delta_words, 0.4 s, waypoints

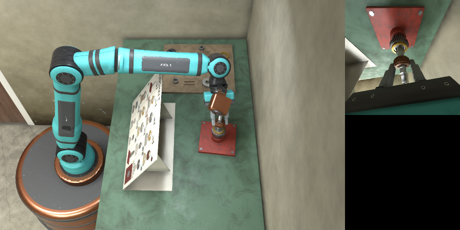R 140 1258 807, 5 81 -58, 100 0 8, 40. Base. Camera 1399, -3 83 56, 100 4 0

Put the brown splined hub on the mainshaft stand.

R down 12 away 1 close 40 B500500500
